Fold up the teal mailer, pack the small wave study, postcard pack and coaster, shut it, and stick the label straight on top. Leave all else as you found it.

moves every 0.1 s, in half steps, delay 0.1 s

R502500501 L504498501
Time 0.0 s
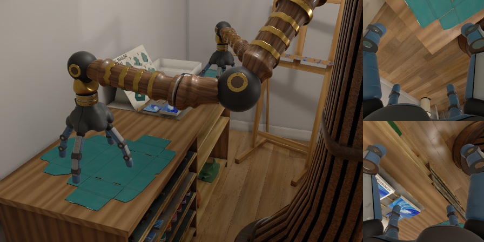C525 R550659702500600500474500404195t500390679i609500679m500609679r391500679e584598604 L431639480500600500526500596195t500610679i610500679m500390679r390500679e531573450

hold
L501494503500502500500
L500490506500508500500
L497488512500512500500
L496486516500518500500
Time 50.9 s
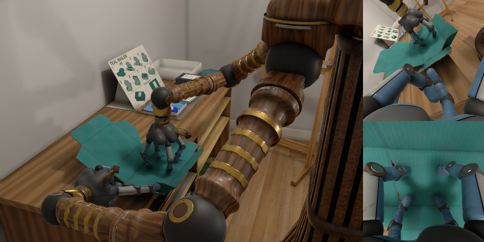C525 R478694561500600500408500461090t500446679i555500679m500555679r445500679e552627635 L445663487537530588593494463195t500641659i474500613m500401679r478500674e502606369

L474528507493512495500r514500492
L474528507494512493500r513500491
Rr498504502 L474528507494512493500r513500490
L474528507495512496500r512500490
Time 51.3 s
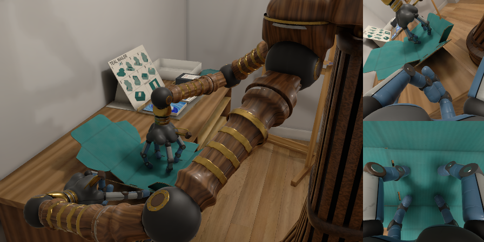C525 R478694561500600500408500461089t500446679i555500679m500554679r445500679e552627635 L439669487547532583588488455195t500641659i474500613m500401679r494500664e492609380

Rt500499500i503497501 L476528508495512496500r511500490
Ri503497501m500501500 L480530507495510496500r511500489
L484530507495506496500r510500489
L491528505496504499500r510500488
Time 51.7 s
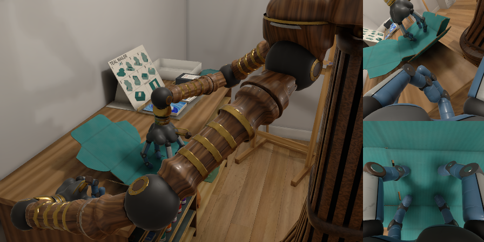C525 R478694561500600500408500462090t500445679i555500679m501554679r446500679e552627635 L433676488555532577584483448195t500641659i474500613m500401679r508500651e482610392

L498526506r509500488e482506529
Rm499500500r497504501 L502526507498502499500r509500488
L505528510r508500488
L508530514r508500487
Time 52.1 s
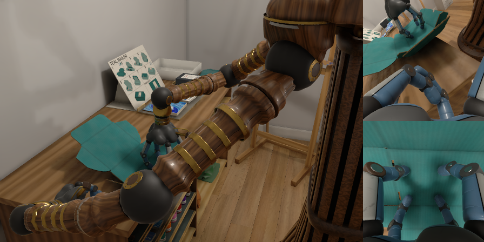C525 R478694561499600500408500462090t500445679i555500679m500555679r445500679e552627635 L433682489557532576582482446195t500641659i474500611m500401679r515500643e479612399

Rt500501500i502497502 L511526521r508500487
L515520532r508500487
L520514542r508500487e499510513
L522506547e498506510
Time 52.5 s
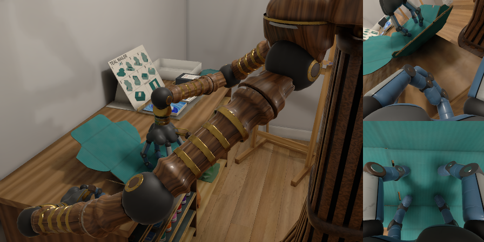C525 R478694561500600500408500462090t500445679i555500679m500555679r445500679e552627635 L435688495557532576582482446195t500641659i474500610m500401679r516500640e479616402

L524504548e501508509
Rm500501500 L522502547e500508511
L521500545e500508511
L521500545e502508511
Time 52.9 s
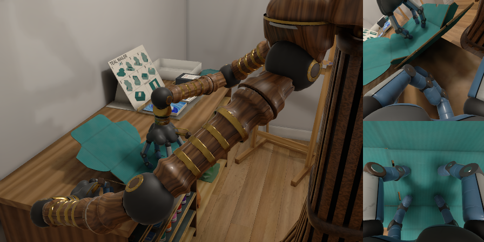C525 R478694561500600500408500462089t500446679i555500679m500555679r445500679e552627635 L440689505557532576582482446195t500641659i474500610m500401679r516500640e479617404

L522500543e499508513
L522498543e497506512
L520498542i501500505e497506512
L520500542i501500508e499508514
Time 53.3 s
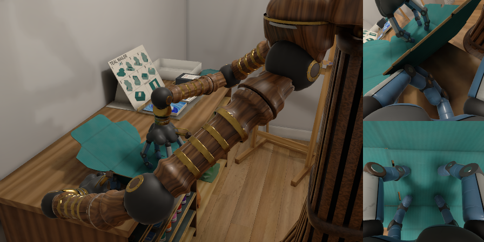C525 R478694561500600500408500462090t500446679i555500679m500555679r445500679e552627635 L444689514557532576582481446195t500641659i474500610m500401679r516500640e479619405

Ri502496501 L520500542i502500510e499508514
L520498542i503500511e499506514
L522498543i504500512e496506516
Rm500500501 L520498542i503500509e498506516
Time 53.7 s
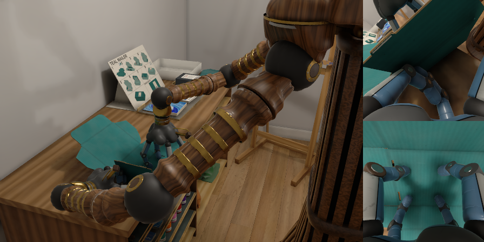C525 R478694561500600500408500462090t500446679i555500679m500555679r445500679e552627635 L448689523557532576582481446195t500641659i473500611m500401679r516500640e479620408

Rt500499500i502496502 L515498527i502500505e497504512
Li501500503
Li501500503
Lm501499500
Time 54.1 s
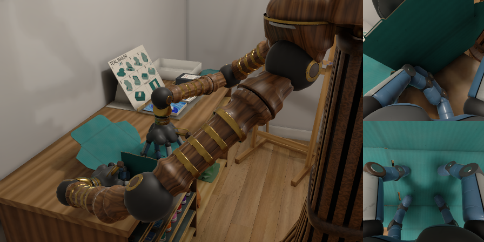C525 R478694561499600500408499462090t500445679i555500679m500555679r445500679e552627635 L450689528556532576582481447195t500641659i474500610m499401679r516500640e479621409

L504500501501500503500m502499500
Rm500501500 L513500499505502509500
L526498493509506514500m502499500
L533496492511508517500m502500500
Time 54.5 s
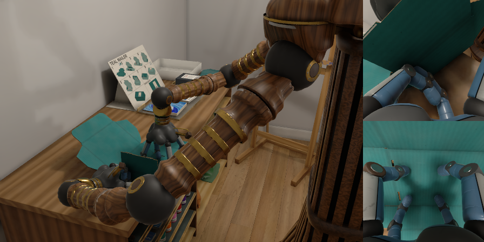C525 R478694561499600500408499462090t500445679i555500679m500554679r445500679e552627635 L452689527556532576583486445195t500641659i474500610m500399679r516500640e480621408

L536496490511508517500m501502501
Rr498504502 L536498490511508515500m500505501e518508481
L535498492511508515500m499507502e518508481
Ri502497501 L533500493511502515500m498510502e527512474
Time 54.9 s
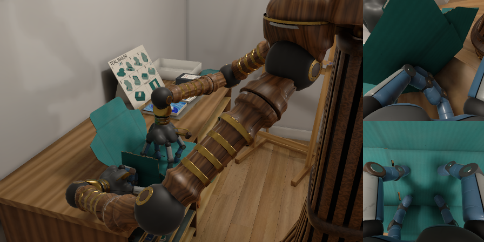C525 R478694561500600500408499462090t500445679i555500679m500555679r445500679e552627635 L458689524556532576581501441195t500641659i474500610m500398678r516500640e485624402

Ri502497501 L530500495508494512500m499512502
L523498496506484507500m501514503
L515498500503478503500m503514503
Ri500500501r497502501 L511498500502474501500m506511502
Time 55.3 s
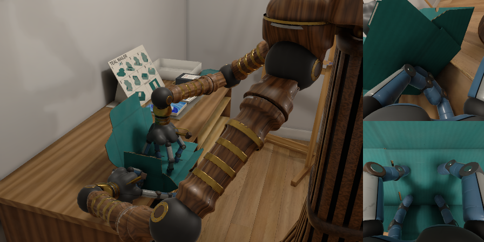C525 R478694561500600500408500461090t500445679i557497679m500555679r447501679e552627635 L463689523547532583585510448195t500641659i474500610m497403679r516500640e493627395

Rr496502501 L507500498501472498500m508507501
Ri499502501r496501501 L504500500501482498500m508502500
Rr495501501 Lm505497499
Ri498503501m500500499 L504498501m501493498
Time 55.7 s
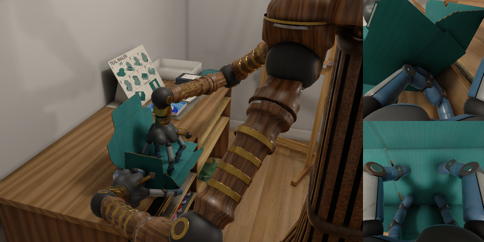C525 R478694561500600499408499461091t500445679i557497679m500555679r446502679e552627635 L463689523534531589592509462195t500641659i474500610m504405680r516500640e503630388

Rr495500502 Lm496490498
Rt500501500i498504501 Lm492491498
Ri497505501m500500501r495500502 Lt500487509m494496499
Rm500500501 Lt500479514m499500501
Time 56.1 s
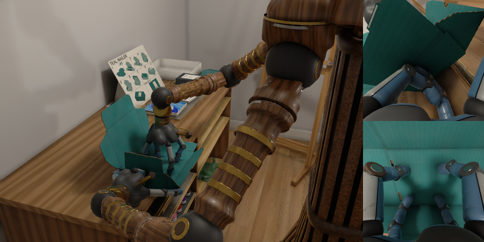C525 R478694561500600499408500460090t500445679i556497679m500555678r446501678e552627635 L463688523534531589592509462195t500640659i474500610m499392677r516500640e504630387

Ri497505501r495499502 Lt500477514m502501502
Ri497506501 Lt500474512m504513503
Rr494499502 Lt500471510m505515504
Ri497507501m501500500 Lt500470509m506515504
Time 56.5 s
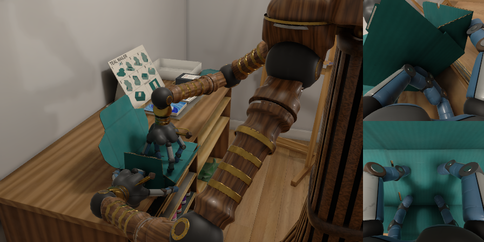C525 R478694561500600499408500460090t500446679i556497679m499555679r446501679e552627635 L463688523534531589592510461195t500615675i474500610m500394678r516500640e504630387

Ri496507500 Lt500470506m505516503
Ri497508500r495498502 Lt500470504m502514502
Lt500470502m499511501
hold
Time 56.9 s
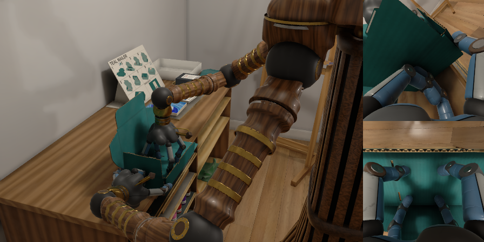C525 R478694561500600500408500460089t500446679i554500679m500555679r445501679e552627635 L463688523535531589592509461163t500587682i474500610m504404680r516500640e504630387

Rt500499500
hold
hold
R506476502i499504501m502500500 L498500506497498497500
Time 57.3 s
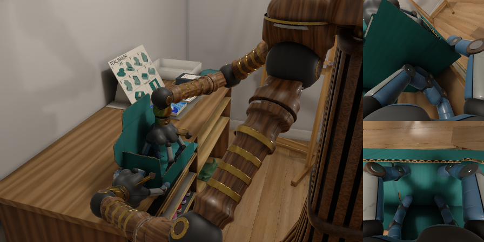C525 R478694561499600500408500460090t500445679i554501678m500555679r445501679e552627635 L464688523535531588591510460156t500580682i474500610m504404680r516500640e503630388

R506434500500504500500e487478510 L496498505495500491500e483490506
R506408500500506500500i501498500m500500501r501500500e480468512 L497498501496502488500t500498496m495498500
R507404494500506500500i501496500m499500500r504501499e467448517 L501498498496502488500t500505494m490498500
R499408480i502496499e446426518 Lt500507494m489498500
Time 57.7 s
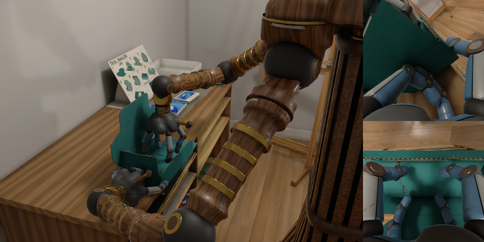C525 R479680561499600500407499463091t500445679i553504679m501555679r442499680e550623637 L463688524539530587591503459160t500578680i474500610m503398678r516500640e501629389

R490414466499502497500i501497500e428408508 Lt500502494m489503501
R482428448499502497500r501500499e424426485 L500500500498500499500t500490497m494509502
R474440434e421434467 Lt500480500m500516504
R471446426e420434458
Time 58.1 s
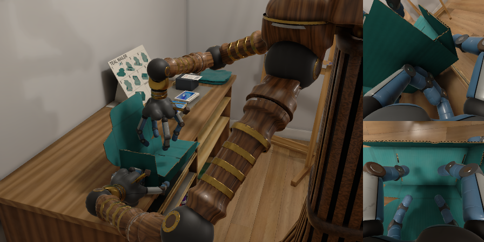C525 R476663552500600500406500465090t500445679i555500679m500555679r445500679e537607638 L463688523539531587591501458169t500584674i474500610m493394677r516500640e499628389

R469448426e427446450
R472450424e437468441 Lt500496505m510506501
R473454432e447476443 Lt500493505m511508501
R484472457e469484464 Lt500493505m511509501
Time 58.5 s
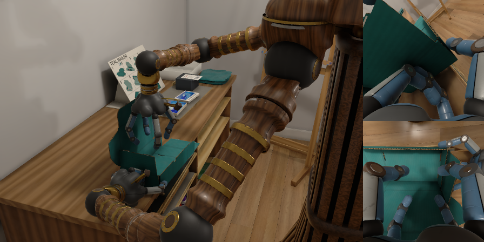C525 R468652536501600500406501465090t500445679i555500679m500555679r445500679e521595627 L463688523540531587591500458159t500576679i474500610m499397678r516500640e499628389

R496490488 Lt500491504m508512502
L504498501t500491501m502515503
Lt500491497m494517503
hold
